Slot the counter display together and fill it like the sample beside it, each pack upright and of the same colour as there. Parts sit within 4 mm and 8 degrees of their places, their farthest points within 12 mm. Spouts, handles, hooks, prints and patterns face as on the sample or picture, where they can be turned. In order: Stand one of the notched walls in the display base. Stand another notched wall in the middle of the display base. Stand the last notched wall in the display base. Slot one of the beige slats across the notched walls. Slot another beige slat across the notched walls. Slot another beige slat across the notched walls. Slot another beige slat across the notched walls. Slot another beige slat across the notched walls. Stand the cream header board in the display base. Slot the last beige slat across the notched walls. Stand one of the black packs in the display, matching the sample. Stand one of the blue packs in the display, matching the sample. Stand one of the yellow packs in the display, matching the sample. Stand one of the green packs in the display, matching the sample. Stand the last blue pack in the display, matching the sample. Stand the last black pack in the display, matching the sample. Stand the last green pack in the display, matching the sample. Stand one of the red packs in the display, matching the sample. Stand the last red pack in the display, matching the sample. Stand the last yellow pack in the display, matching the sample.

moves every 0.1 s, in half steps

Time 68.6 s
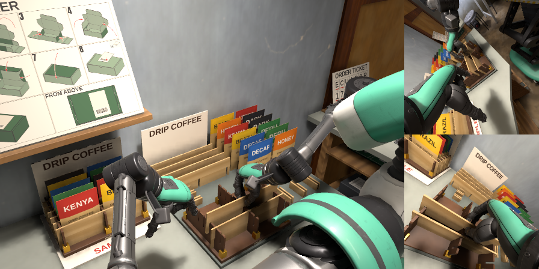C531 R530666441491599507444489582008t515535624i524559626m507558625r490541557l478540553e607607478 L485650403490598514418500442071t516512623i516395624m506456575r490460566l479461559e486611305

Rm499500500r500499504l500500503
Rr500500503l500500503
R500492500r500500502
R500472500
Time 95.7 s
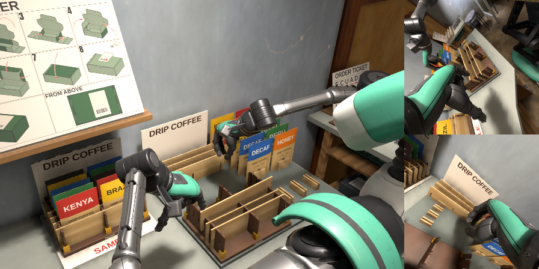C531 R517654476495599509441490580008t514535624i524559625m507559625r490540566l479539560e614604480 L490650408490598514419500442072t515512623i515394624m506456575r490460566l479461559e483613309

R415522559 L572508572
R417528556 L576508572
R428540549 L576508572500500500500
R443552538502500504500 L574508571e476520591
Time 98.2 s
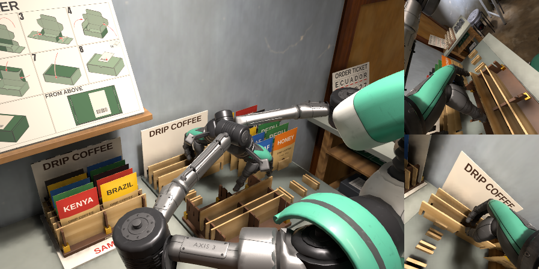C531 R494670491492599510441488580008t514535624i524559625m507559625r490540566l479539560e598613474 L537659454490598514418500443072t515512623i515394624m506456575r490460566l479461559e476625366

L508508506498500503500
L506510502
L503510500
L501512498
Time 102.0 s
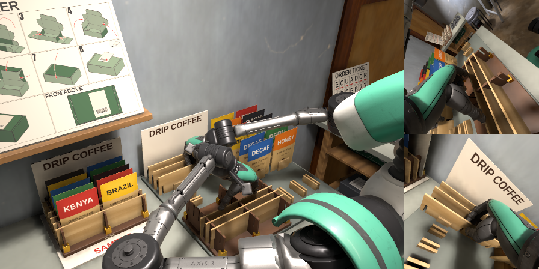C531 R494677491492599510441488580008t514535624i524559625m507559625r490540566l479539560e597616473 L527669447490598515418500443073t514513623i514395624m506456575r490460566l479461559e474628353

hold
Rt501503500i500498500m500498500 L498504499t501498501
Rt501505500i500496500m500496500 L494488495
Rm500495500 L487470488i502498500
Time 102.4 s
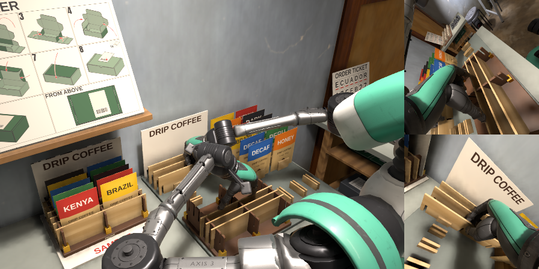C531 R494677491492599510441488580003t515538625i524556625m507556625r490540566l479539560e597616473 L527668446490598515418500443070t515512623i515396624m506456575r490460566l479461559e474628352

Rt500505500i500496500m500495500 L465468463i501498499
Rt500501500i499500500m499500500 L444478434i500498499
Rt501509497i499497499m499497498r500500499l500500499 L428490418t500501500
R501496498t502516493i498494497m499494496r500500497l500500497 L426488419
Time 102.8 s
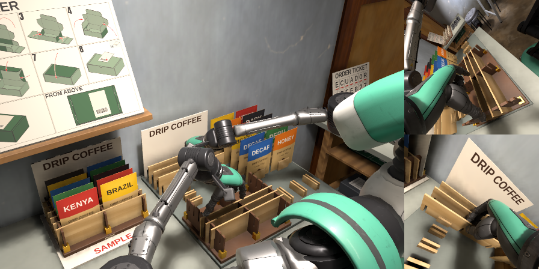C531 R494677491492599510441488580001t515539625i523556625m506555625r490540566l479539559e597616473 L517664435490598515418500443071t515512623i516394623m506456575r490460566l479461559e474624337

R500480500t502520491i498491496m500491495l501500497 L426482422
R502460501i498491496r500500497 L426474422
R501446498t502518493m499491496r500500497l501501498 L428466423
R504440495l501500498 L428460426
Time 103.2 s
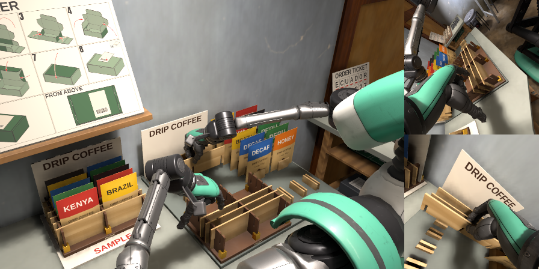C531 R494669491492599510441487580000t515541624i523555625m506555625r490540562l479540556e598613474 L500658417490598515418500443072t515512623i516394623m506456575r490460566l479461559e478617318

R508436489r500500497l500500498 L430456429500498500500
R515436479498502499500r500500497l500500498 L432456433
R529442460 L446462446
R542450442i499491497r500501498l500501498 L461472462
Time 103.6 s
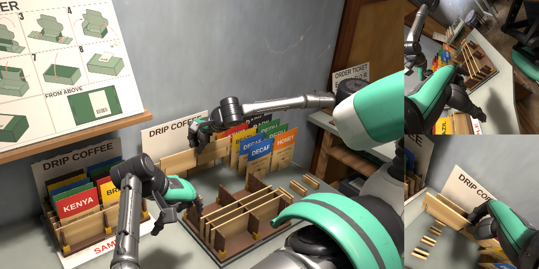C531 R497658487492599509442488581000t515541624i523555625m505554625r491540559l479540554e600607475 L488651406490598515418500442072t515512623i516394623m506456575r490460566l479461559e485611306

R555468424 L480486480
R562482414
R564490408t501518492r499501498l500501499
R565492407498502499500
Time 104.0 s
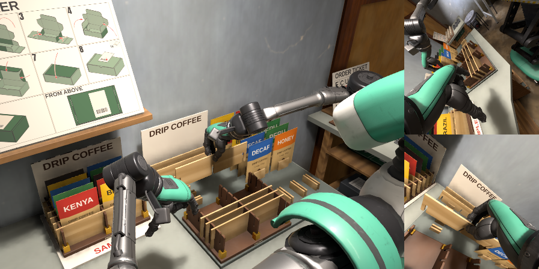C531 R509653470492599510442488580000t515541624i524555625m505554625r491541557l479541552e607603478 L485649404490598515418500442072t515512623i516394623m506456575r490460566l479461559e486610304

R565492407
R562494411
R549506432r500502499l500500499
R532518456
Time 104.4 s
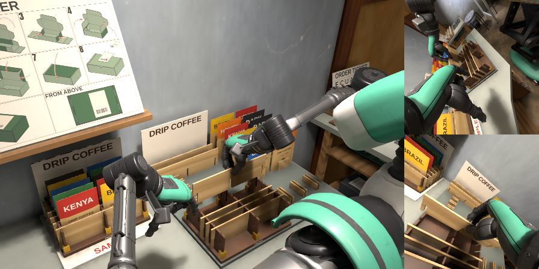C531 R522652452492599509443488581000t515541624i524554625m505554625r490542556l478542551e610600478 L485649403490598515418500442072t515512623i516394623m506456575r490460566l479461559e486610304

R515518479
hold
hold
R500500500498500499500
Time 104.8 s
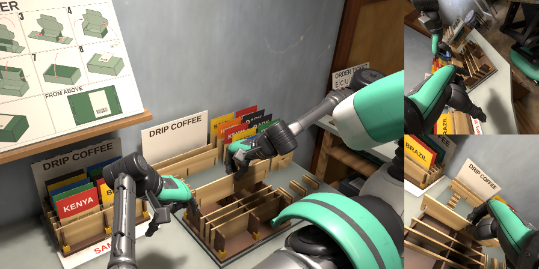C531 R524654451493599509443488581000t515541624i524554625m505554625r490543555l478541551e609601478 L485649404490598515418500442072t515512623i516394623m506456575r490460566l479461559e486610304

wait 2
Rt501518493l501499502
hold
R501498498
Rl501499501
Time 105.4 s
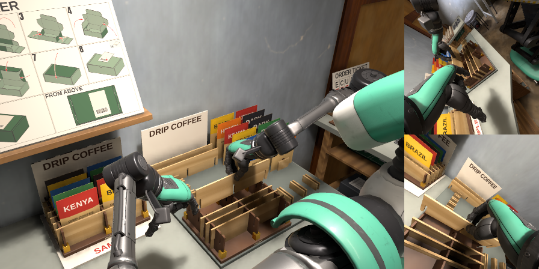C531 R524654450493599508443489581000t515540624i524554625m505554625r490543556l479541552e609601478 L485649404490598515418500442072t515512623i516394623m506456575r490460566l479461559e486610304

Rl501499501
hold
Rl501499501
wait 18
R500500500
R500506500
R500512500499500502500
R502520501
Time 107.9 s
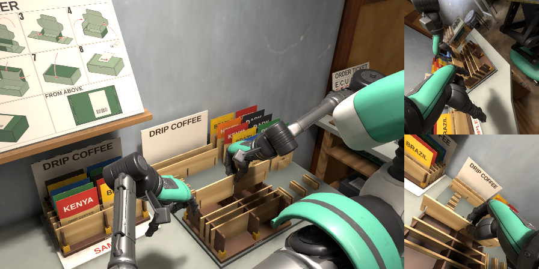C531 R523655450493599508443489581000t515540624i524554625m505554625r490543556l479539553e609602478 L485649404490598515418500442072t515512623i516394623m506456575r490460566l479461559e486610304

R502526501
R501530498
R501530498
R501530498
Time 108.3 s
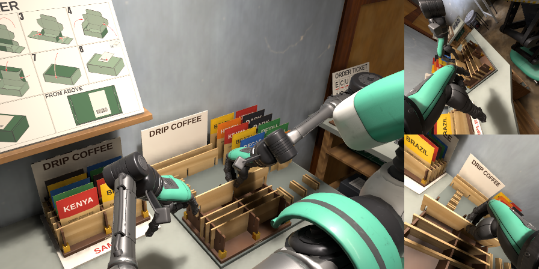C531 R524660450492599508443489581000t515541624i524554625m505554625r490543556l479539553e609604479 L485649404490598515418500442072t515512623i516394623m506456575r490460566l479461559e486610304

R500530500500500500500
R499526502
R500522500
hold
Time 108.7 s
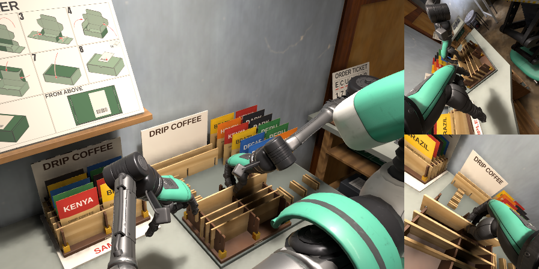C531 R524665450492599508443489581000t515540624i524554625m505554625r490543556l479539553e609606479 L485649404490598515418500442072t515512623i516394623m506456575r490460566l479461559e486610304

R501508498
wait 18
Rt501515494i498493497m500493496l500499501
Rt500507498i499497499m500497499
Rt500499500i500501500m500501500l500501500
Rl500501500
Rt500498500i500502500m500502500
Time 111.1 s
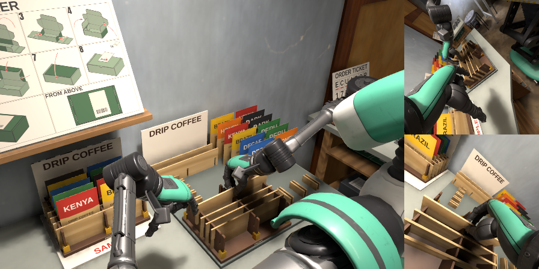C531 R524666450492599508443489581002t515539624i524556625m505556625r490543556l478539553e608607479 L485649404490598515418500442072t515512623i516394623m506456575r490460566l479461559e486610304

Rt500498500i500502500m500502500
Rt500498500i500502500l501500500
Rt500498500r500500501
Rt500498500r500499502l501500502
Rr500498506l500500504
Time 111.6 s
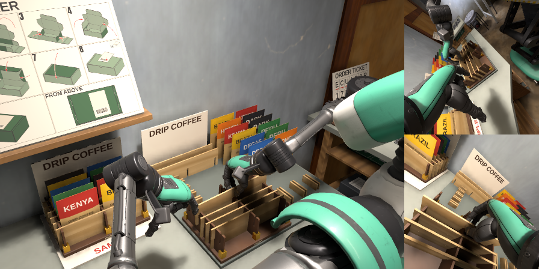C531 R524666450492599508443489581007t514536624i524558625m505558625r490543557l479539554e608607479 L485649404490598515418500442072t515512623i516394623m506456575r490460566l479461559e486610304

R500498500m501501500r500499504
R500480500r500498506l500500502
R499456502r500499505l501500502
R489430515
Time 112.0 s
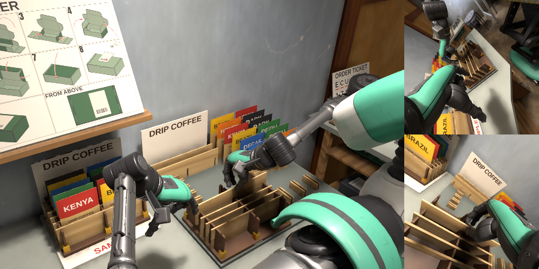C531 R523662450492599508443489581008t514536624i524558625m506559625r490541563l479539558e609605479 L485649404490598515418500442072t515512623i516394623m506456575r490460566l479461559e486610304

R478418534
R459436559t501499500r500500501l500500501
R445466579
R437494590 L511502513
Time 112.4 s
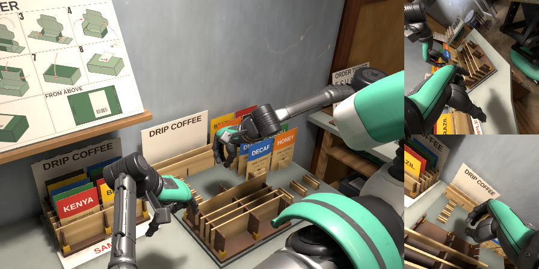C531 R514650463492599508443489581009t515535624i524558625m506559625r490541565l479539559e609600478 L486649404490598515419500442072t515512623i516394623m506456575r490460566l479461559e486610304

R435506593502498501500 L523504529
R433512595 L540506551
R433512595 L552506568
R433516592503500500500 L561508579e463526575
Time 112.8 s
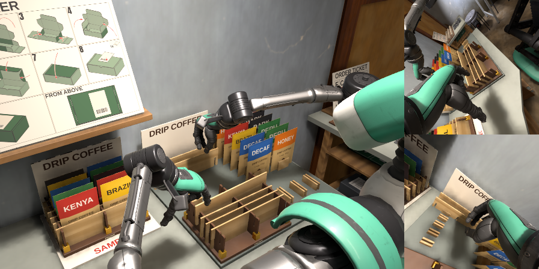C531 R500652483493599508442489581009t515535624i524558625m506559625r490541566l479539559e604603476 L494651415490598514418500442072t515512623i516394623m506456575r490460566l479461559e481614312

R435524589 L564510581e466524584
R445548576 L564508581500502500500e470522589
R459572559 L566510580e475522593
R474578536 L566508583
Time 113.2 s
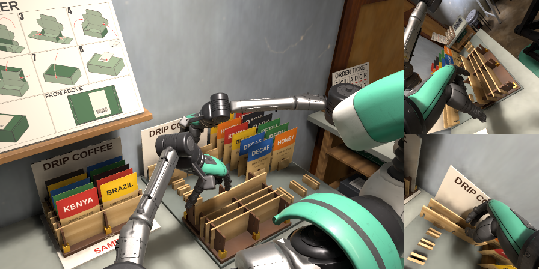C531 R490662497494599509442489581009t515535624i524558625m506559625r490541566l479539559e594609471 L508653431490599514418500443072t515512623i516394623m506456575r490460566l479461559e474619331

R488568516 L566510583
R498540503 L564508581
R501518498502498501500 L564508576
R501502498 L548516560
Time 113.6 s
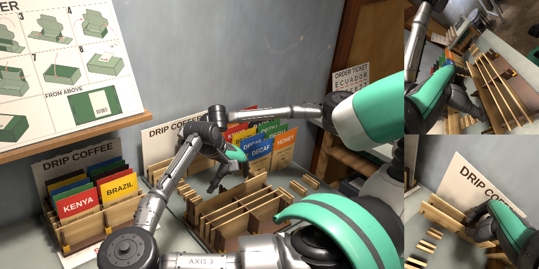C531 R489670498493599509442488580009t515535624i524558625m506559625r490541566l479539559e593614471 L519654446490599514418500443072t515512623i516394623m506456575r490460566l479461559e473623351

L531526540
L513522519
hold
hold
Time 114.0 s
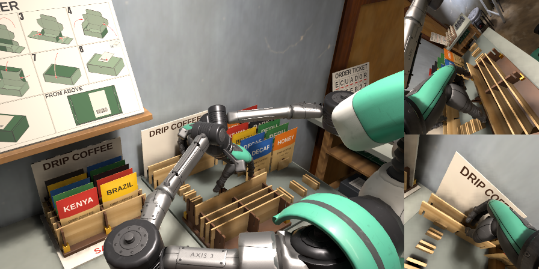C531 R489670498493599509441488580009t515535624i524558625m506559625r490541566l479539559e593614471 L524658452490598514418500443072t515512623i516394623m506456575r490460566l479461559e474625357

hold
hold
hold
hold
hold
L501500498
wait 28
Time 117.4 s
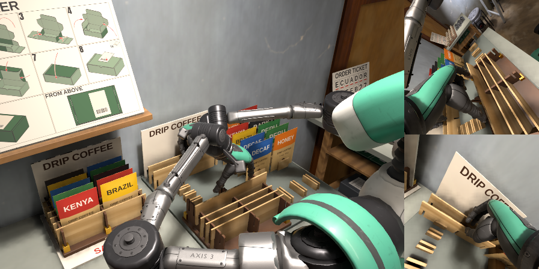C531 R489670498493599509441488580009t515535624i524558625m506559625r490541566l479539559e593614471 L524658451490598515418500443072t515512623i516394623m506456575r490460566l479461559e474625357

R500516500 L498510499
R500530500 L498522499
R500538500 L498528499e501504496
R500532500 L499524502e501502496
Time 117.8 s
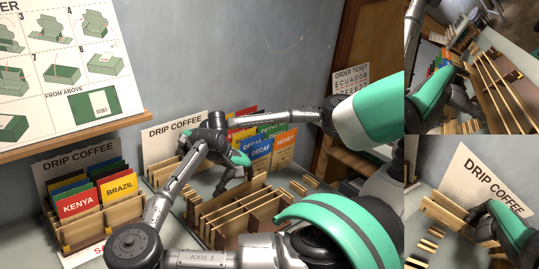C531 R489675498493599509441488580009t515535624i524558625m506559625r490541566l479539559e592616470 L523662451490598515418501443072t515512623i515394623m506456575r490460566l479461559e474626356

R501520498 L502524501
L502532501
L502538501
L500544503i501502501
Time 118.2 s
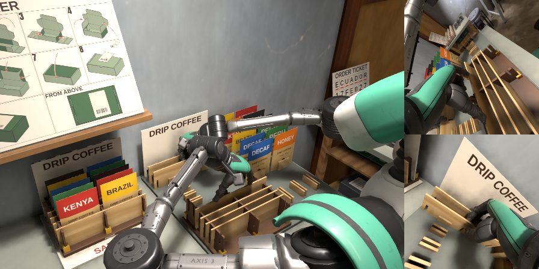C531 R489677497493599509441488580009t515535624i524558625m506559625r490541566l479539559e592617470 L524667451491598515418501443072t515512623i515393623m506456575r490460566l479461559e474627355

L501532506
R500498500 L502518501
hold
L500508497
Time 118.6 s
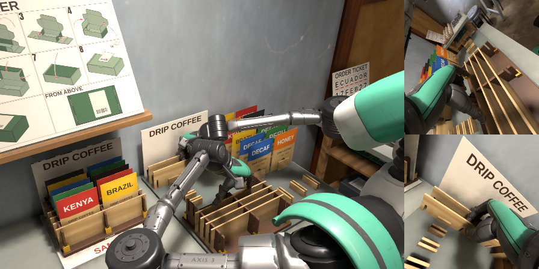C531 R489677498493599509441488580009t515535624i524558625m506559625r490541566l479539559e592617470 L524669452490598515418500443073t514513623i515394623m506456575r490460566l479461559e475628356

Li501500500
hold
Lt502498501
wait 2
Li501501501
Lt502498501
